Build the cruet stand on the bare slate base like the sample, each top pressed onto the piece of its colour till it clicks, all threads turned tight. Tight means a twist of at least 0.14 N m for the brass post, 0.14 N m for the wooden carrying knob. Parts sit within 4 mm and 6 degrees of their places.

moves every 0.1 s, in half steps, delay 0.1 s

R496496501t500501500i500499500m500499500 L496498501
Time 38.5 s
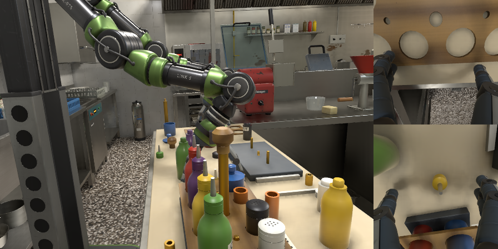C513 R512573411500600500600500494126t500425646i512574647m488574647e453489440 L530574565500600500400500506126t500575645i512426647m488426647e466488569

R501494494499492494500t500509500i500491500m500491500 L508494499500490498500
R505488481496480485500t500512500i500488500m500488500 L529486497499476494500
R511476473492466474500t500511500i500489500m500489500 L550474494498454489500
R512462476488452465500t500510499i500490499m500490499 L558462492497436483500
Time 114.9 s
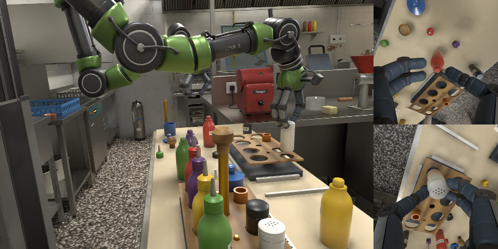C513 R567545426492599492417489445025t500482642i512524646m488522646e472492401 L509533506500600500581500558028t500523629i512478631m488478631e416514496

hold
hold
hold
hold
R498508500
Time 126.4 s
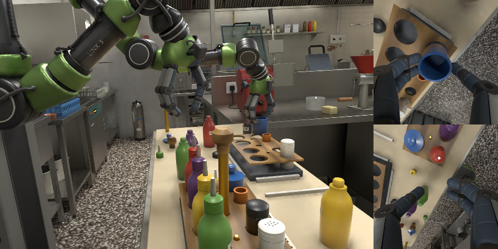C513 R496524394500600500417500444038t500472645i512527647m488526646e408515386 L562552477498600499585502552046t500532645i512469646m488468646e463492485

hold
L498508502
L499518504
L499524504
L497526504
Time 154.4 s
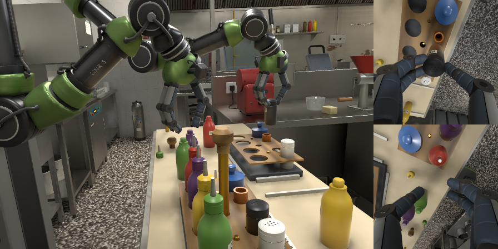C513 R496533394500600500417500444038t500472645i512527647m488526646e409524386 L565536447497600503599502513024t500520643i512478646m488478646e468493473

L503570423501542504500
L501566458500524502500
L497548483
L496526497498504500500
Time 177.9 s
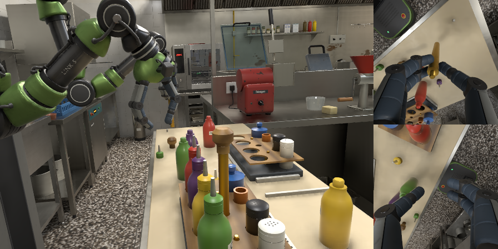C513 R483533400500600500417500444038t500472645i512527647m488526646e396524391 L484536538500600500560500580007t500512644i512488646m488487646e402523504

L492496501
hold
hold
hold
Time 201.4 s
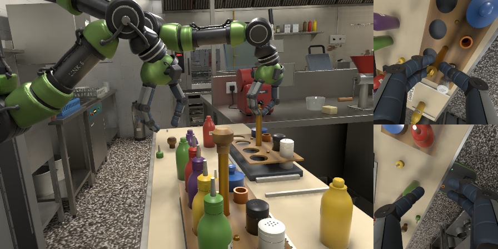C513 R484533399500600500417500444038t500472645i512527647m488526646e396524391 L554540451473596497596528511008t500514644i512490646m488488645e469473477

Lt500502500i500497500m500497500
Lt500503500i500496500m500496500
Li500497500
hold
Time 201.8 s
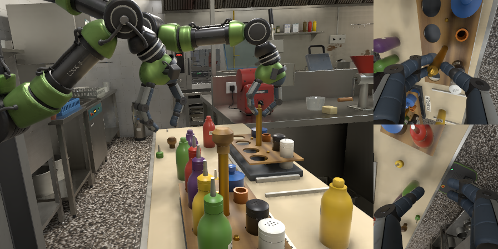C513 R483533399500600500417500444038t500472645i512527647m488526646e396524391 L554540451474596501596526496014t500517645i512486646m488485646e469473477

Li500497500m500498500
L495498503500482500500t500501500i500496500m500498500
L495498505500436500500t500502500
L493498507498390500500i500497501m500498501
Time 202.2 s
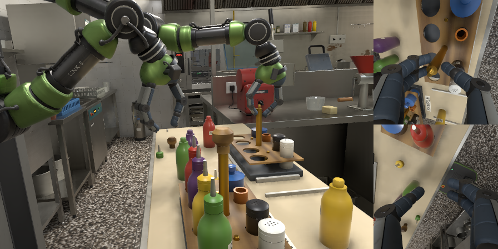C513 R484533399500600500417500444038t500472645i512527647m488526646e396524391 L554540451474596499596526500018t500518645i512483646m488483646e469473477

L492496509498358500500t500502501
L494498509498344500500
L494498509498338500500
L493498507500336500500
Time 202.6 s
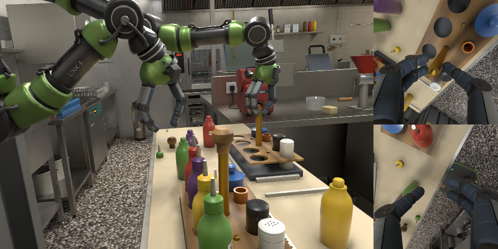C513 R484533399500600500417500444038t500472645i512527647m488526646e396524391 L554540452480596480571528564022t500520646i512480647m488481647e469473477

L493496507500336500500
L491496505500336500500
L489498504500336502500
L489498502500336502500
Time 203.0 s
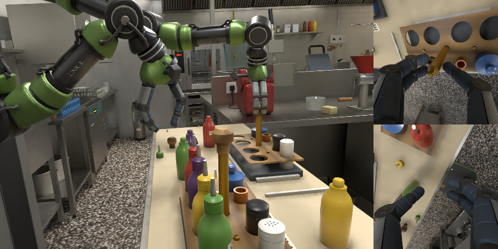C513 R484533399500600500417500444038t500472645i512527647m488526646e396524391 L553540452507596471484529594023t500521646i512480647m488481647e470472476

L489498502498336502500
L490498500498336502500
L490496500498336502500
L492496499497336504500
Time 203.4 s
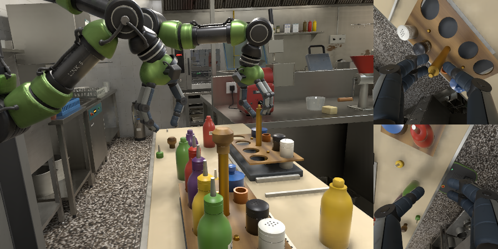C513 R484533399500600500417500444038t500472645i512527647m488526646e396524391 L553540451525595483422530555023t500521646i512480647m488481647e470471476

L492496499497336504500
L494498497497336504500
L494498497497336504500
L496498497495336503500
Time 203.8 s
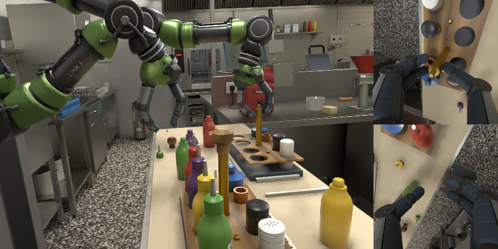C513 R484533399500600500417500444038t500472645i512527647m488526646e396524391 L554540451529595507408530474023t500521646i512480647m488481647e471470476

L496498497496336501500
L498498498496336501500
L498498498496336501500
L500496498494336501500
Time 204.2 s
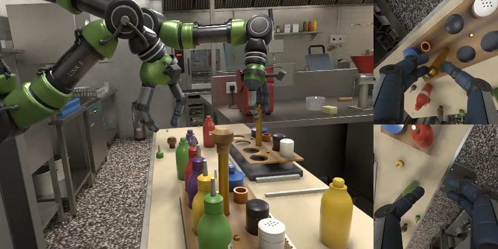C513 R484533399500600500417500444038t500472645i512527647m488526646e396524391 L554540451513596526462529412023t500521646i512480647m488481647e470471477

L502498500494336499500
L502498502496336499500
L504498503496336499500
L502498502496354499500
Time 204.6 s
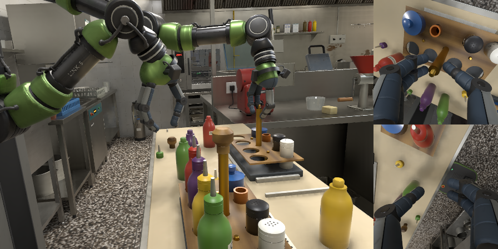C513 R484533399500600500417500444038t500472645i512527647m488526646e396524391 L554540451488596525545528415023t500521646i512480647m488481647e470473477

L502498500496400497500
hold
hold
hold
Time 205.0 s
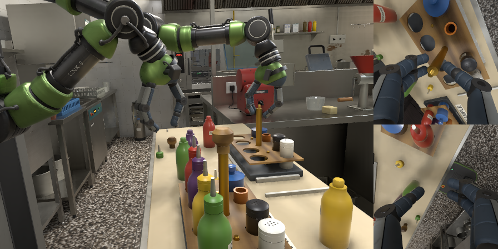C513 R484533399500600500417500444038t500472645i512527647m488526646e396524391 L554540451478597514583526450023t500521646i512480647m488481647e469474477

hold
hold
Lt500494500i500506500m500505500
hold
Lt500494500i500506500m500505500
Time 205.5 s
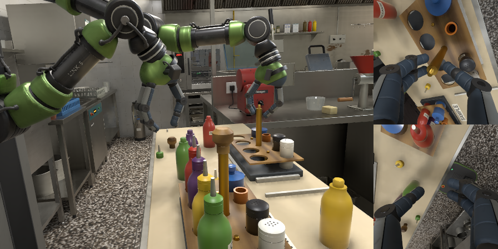C513 R484533399500600500417500444038t500472645i512527647m488526646e396524391 L554540451478597514583526451016t500517646i512484647m488484647e469474477

Lt500498499i500502499m500501499
Lt500494497i500504498m500504498
Lt500489495i500508497m500508497
Lt500484493i500511496m500512496
hold
L494496501500518500500i500510496
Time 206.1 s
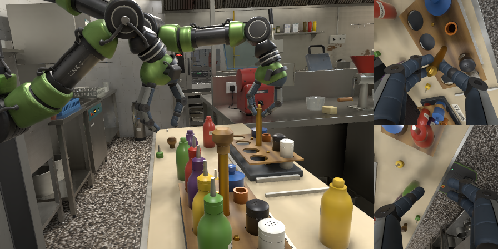C513 R484533399500600500417500444038t500472645i512527647m488526646e396524391 L554540451478597514583526451008t500513644i512488646m488488646e469474477

L492496501500564500500
L490496500502610500500
L488496500502642500500
L488496500502656498500
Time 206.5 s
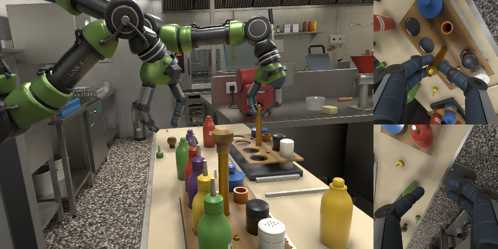C513 R484533399500600500417500444038t500472645i512527647m488526646e396524391 L554540451484596521561527425007t500513644i512489646m488488646e469474477

L488496502500662498500
L487496504500666500500
L487496506500666500500
L489496506502666500500
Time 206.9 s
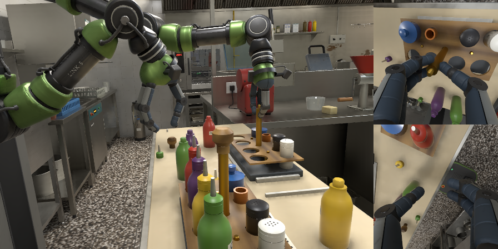C513 R484533399500600500417500444038t500472645i512527647m488526646e396524391 L554540450507596527483528406007t500513644i512489646m488488646e470473477

L490496509502664500500
L492496511502664500500
L492496511502664502500
L496496513504666501500
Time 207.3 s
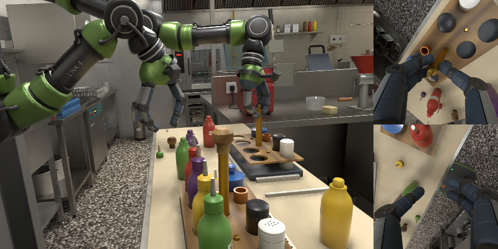C513 R483533399500600500417500444038t500472645i512527647m488526646e396524391 L553540451527595513416530454007t500513644i512489646m488488646e470471477

L498496512504666501500
L498496512504664501500
L500496512504664501500
L502496511504664499500
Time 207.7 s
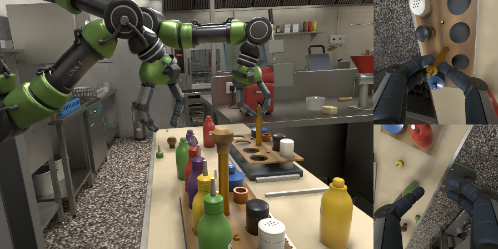C513 R484533399500600500417500444038t500472645i512527647m488526646e396524391 L553540452527595488412530537007t500513644i512489645m488488646e471470476

L505496509504666499500
L505496507505666497500
L505496505505666497500
L506496503505666497500
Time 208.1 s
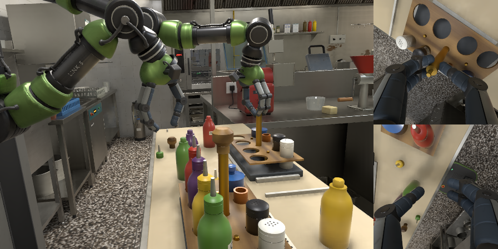C513 R484533399500600500417500444038t500472645i512527647m488526646e396524391 L553540452509595471473530592007t500513644i512489646m488488646e470471477

L506496501505666497500
L504496499505666497500
L503496496505666497500
L501496494503666494500
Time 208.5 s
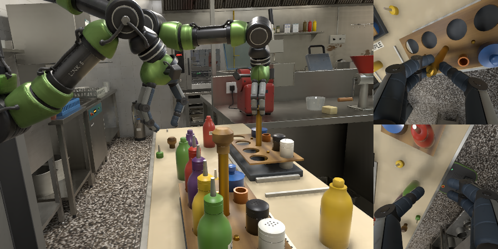C513 R484533399500600500417500444038t500472645i512527647m488526646e396524391 L554540452482596478563529572007t500513644i512489645m488488646e470472476

L499496494503666494500
L499496494501648496500t500492497i500505498m500506498
L499496496501602496500t500498500i500501500m500501500
Lt500501500i500498500m500498500
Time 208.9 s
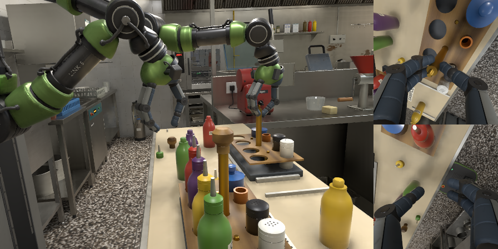C513 R484533399500600500417500444038t500472645i512527647m488526646e396524391 L554540452473596497596527511008t500514645i512490645m488488646e469473477

Lt500502500i500497500m500497500
Lt500503500i500496500m500496500
Lt500503500i500496500m500496500
Lt500503499
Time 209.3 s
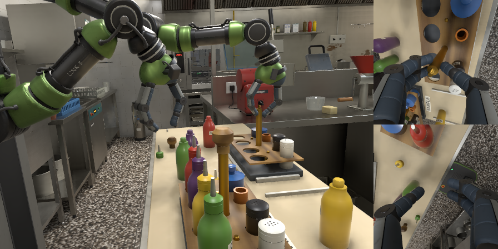C513 R484533399500600500417500444038t500472645i512527647m488526646e396524391 L554540451474597501596526496014t500517645i512486646m488485646e469473477

Lt500501500i500497500m500497500
Lt500501500i500497500
Lt500501501
L495498503500482500500i500498501m500498501
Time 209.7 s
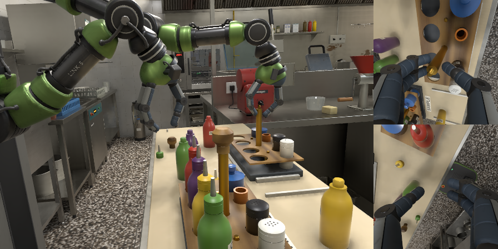C513 R484533399500600500417500444038t500472645i512527647m488526646e396524391 L554540451474597500596526496020t500519645i512482646m488482646e469473477

L493498505500436500500t500501500m500499500
L493498507498390502500t500501500
L492498509498358500500
L494498509498344500500
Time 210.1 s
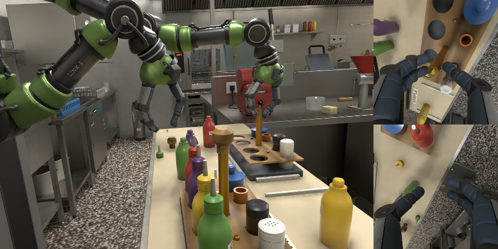C513 R484533399500600500417500444038t500472645i512527647m488526646e396524391 L554540452475596488588528539022t500520645i512481647m488481646e469474477

L494498509500338500500
L493498507500336500500
L493496507500336500500
L491498505500336500500
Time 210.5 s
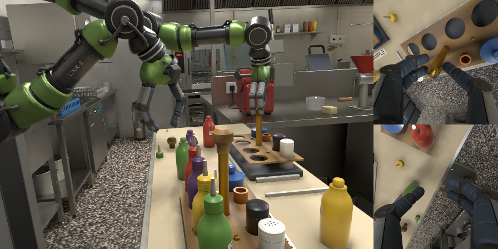C513 R484533399500600500417500444038t500472645i512527647m488526646e396524391 L553540452494596472526529592022t500520645i512481647m488481646e470472476

L491498505500336500500
L489498502500336502500
L488498502498336502500
L490496500498336502500
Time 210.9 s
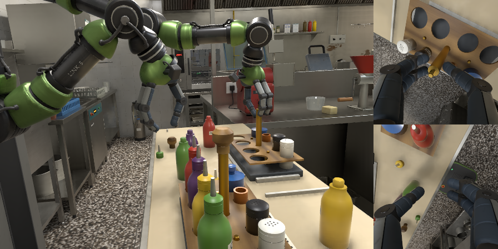C513 R484533399500600500417500444038t500472645i512527647m488526646e396524391 L553540451518595476445530578022t500520645i512481647m488481646e471470476

L490498500498336502500
L492496499497336504500
L492496499497336504500
L492496499497336504500
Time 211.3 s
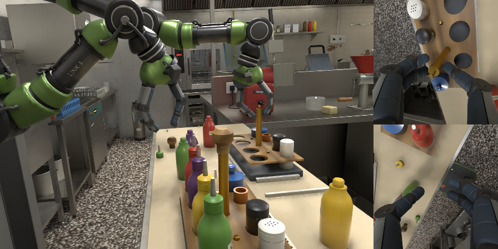C513 R484533399500600500417500444038t500472645i512527647m488526646e396524391 L553540451530595501405530495022t500520645i512481647m488481646e471470476

L494498497497336504500
L496498497495336503500
L498498498496336501500
L498498498496336501500
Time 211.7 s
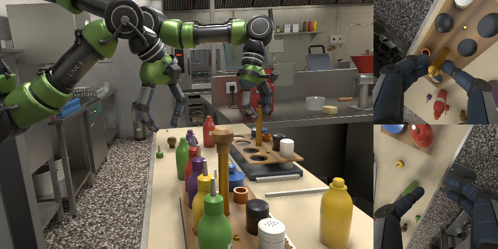C513 R484533399500600500417500444038t500472645i512527647m488526646e396524391 L554540451518596523444529422022t500520645i512481647m488481646e471470477

L498498498496336501500
L500498498496336501500
L502498500496336499500
L502498502496336499500
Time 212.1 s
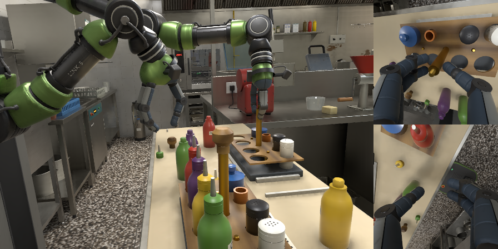C513 R484533399500600500417500444038t500472645i512527647m488526646e396524391 L554540451494596527525528407022t500520645i512481647m488481646e470472477

L502498502496336499500
L502498502494354497500
L502498500496400497500
L500498500
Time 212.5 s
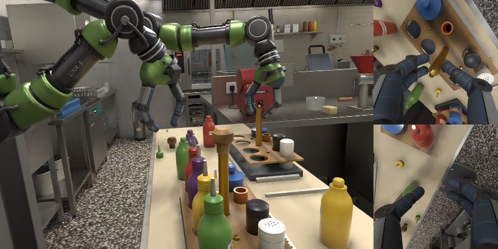C513 R484533399500600500417500444038t500472645i512527647m488526646e396524391 L554540451478596516578527444022t500520645i512481647m488481646e469474477

hold
hold
hold
hold
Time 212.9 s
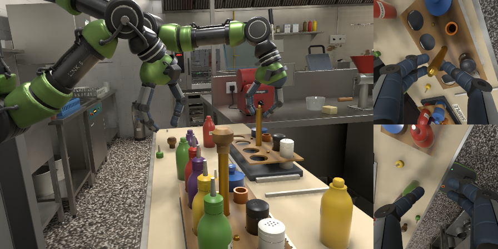C513 R484533399500600500417500444038t500472645i512527647m488526646e396524391 L554540451478597514583526451022t500520645i512481647m488481646e469473477

Lt500495500i500505500m500504500
hold
Li500506500m500504500
Lt500495500i500505500m500504500
Lt500499500i500501500m500501500
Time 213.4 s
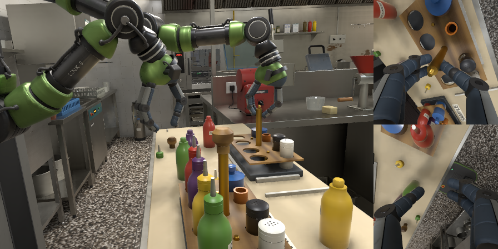C513 R484533399500600500417500444038t500472645i512527647m488526646e396524391 L554540451478597514583526451012t500515646i512487647m488486646e469473477

Lt500496498i500503498m500502499
Lt500491496i500507497m500506498
Lt500485493i500511495m500510496
L494496501500518500500m500510496
L492496501500564500500t500486494i500510496m500510496
L490496498502610498500
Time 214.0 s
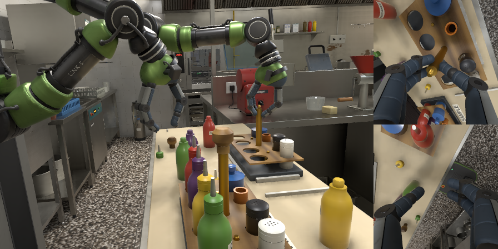C513 R484533399500600500417500444038t500472645i512527647m488526646e396524391 L554540451479596516578526443008t500514644i512489645m488488645e469474477

L488496498502642498500
L488496500502656498500
L488496502500662500500
L488496502500664500500
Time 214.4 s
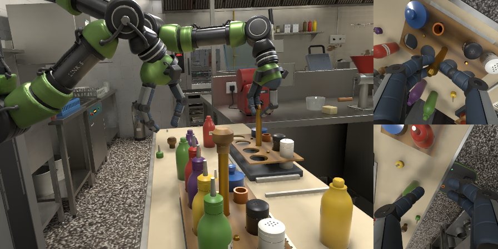C513 R484533399500600500417500444038t500472645i512527647m488526646e396524391 L554540451495596527525528407008t500514644i512490646m488488645e469473477

L487496504500666500500
L489496506502666500500
L488496508502666500500
L490496511502666502500
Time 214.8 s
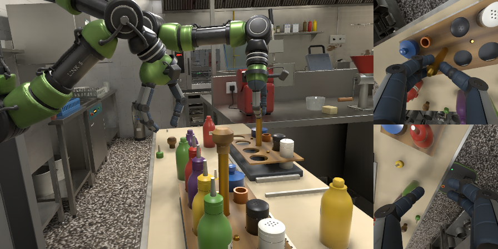C513 R484533399500600500417500444038t500472645i512527647m488526646e396524391 L553541451519596522444529423008t500514644i512490646m488488645e470472477

L492496511502666502500
L494496511504664503500
L496496512504664501500
L498496512504664501500
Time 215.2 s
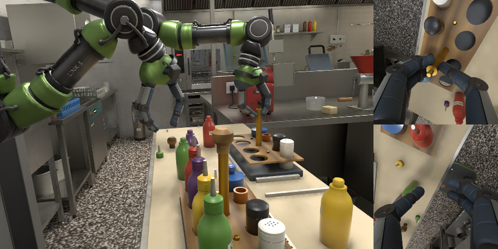C513 R484533399500600500417500444038t500472645i512527647m488526646e396524391 L553541451530595500405530495007t500514644i512490646m488488645e471470476

L500496512504666499500
L502496511504666499500
L503496509504666499500
L505496507504666499500
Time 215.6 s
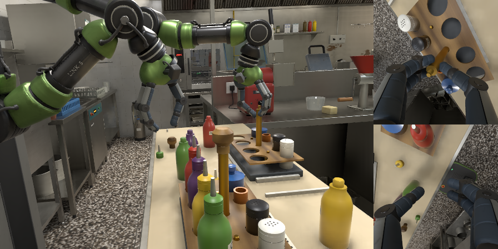C513 R484533399500600500417500444038t500472645i512527647m488526646e396524391 L553541452520595478437530571007t500514644i512490646m488488645e471470476

L505496505505666497500
L506496503505666497500
L506496501505666497500
L504496499505666497500
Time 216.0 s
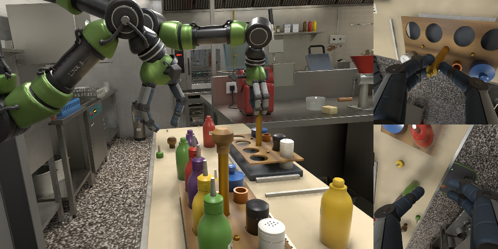C513 R484533399500600500417500444038t500472645i512527647m488526646e396524391 L554541452496596471516529594007t500514644i512490646m488488645e470471476

L503496496505666497500
L501496494503664494500
L499496494503664496500
L499496494501646496500t500492497i500505498m500506498
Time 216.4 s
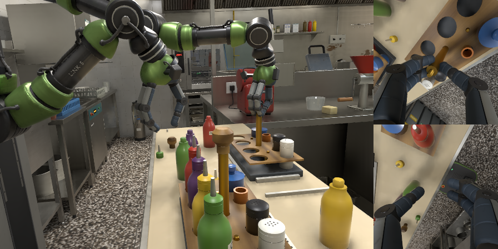C513 R484533399500600500417500444038t500472645i512527647m488526646e396524391 L554541452476596486584528547007t500514644i512490645m488488645e470473477

L499496496501602496500t500498500i500501500m500501500
Lt500501500i500499500m500498500
Lt500502500i500497500m500497500
Lt500503500i500496500m500496500
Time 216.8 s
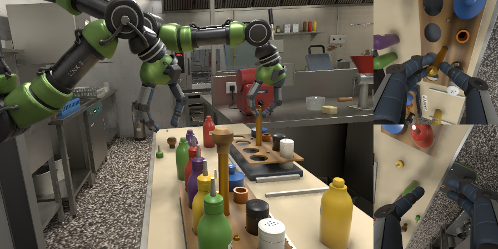C513 R484533399500600500417500444038t500472645i512527647m488526646e396524391 L554540451474596501596526498011t500516645i512489646m488487646e469473477

Lt500505500i500492500m500495500
Lt500506500i500492500m500495500
Lt500504500m500496500
Lm500497501
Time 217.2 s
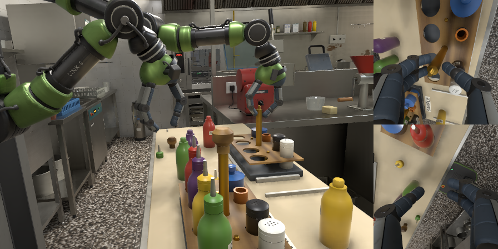C513 R484533399500600500417500444038t500472645i512527647m488526646e396524391 L554541451474596501596526496023t500522645i512481646m488481646e469473477

Li500499501
hold
hold
L495482503t500506501i500494500m500494500
L496464501
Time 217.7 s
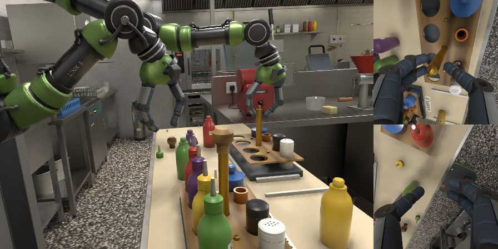C513 R484533399500600500417500444038t500472645i512527647m488526646e396524391 L554540451474596501596526496027t500523645i512479647m488479647e469474477

L496442501
L495426503t500502500
L491420507500498498500
L486424514501494494500
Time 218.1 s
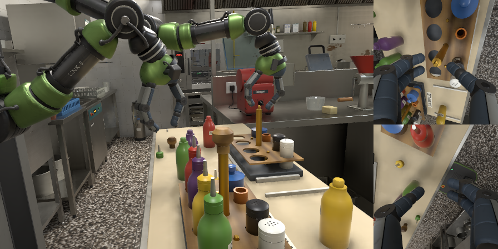C513 R484533399500600500417500444038t500472645i512527647m488526646e396524391 L554529452475597500597525496037t500528646i512473647m488474647e468475477

L473450526502486486500
L461478540503478480500
L446512554506470479500
L437534562506462477500
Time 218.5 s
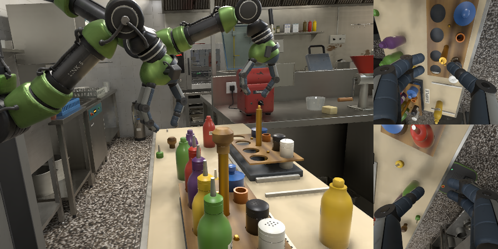C513 R484533399500600500417500444038t500472645i512527647m488526646e396524391 L550525456483599500598517506037t500528646i512473647m488474647e461487480

L432554568506458479500
L429568571503454480500
L429576573503452484500
L429580571502452488500
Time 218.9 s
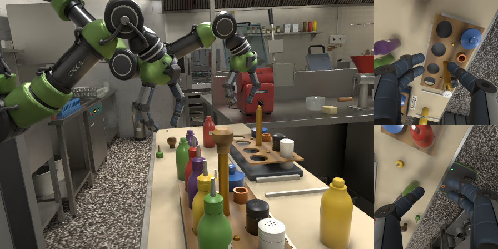C513 R484533399500600500417500444038t500472645i512527647m488526646e396524391 L540535467494600499595505530037t500528646i512473647m488474647e446503485

L431580572503452492500
L434578568503454494500
L443568559503460494500
L456554545501470496500
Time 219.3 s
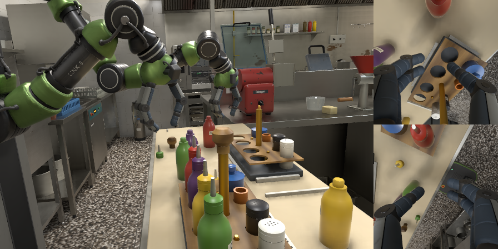C513 R484533399500600500417500444038t500472645i512527647m488526646e396524391 L530547478499600500585501553037t500528646i512473647m488474647e434512489

L471532530500480498500
hold
hold
hold
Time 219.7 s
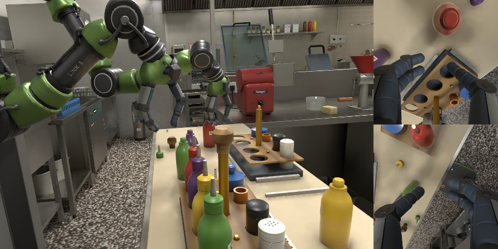C513 R484533399500600500417500444038t500472645i512527647m488526646e396524391 L526551481500600500580501560037t500528646i512473647m488474647e430514491

L498500500
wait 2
R498494502 L498500500
R498484502e502486500 Le498486502
R498474502e502474500 Le496476501
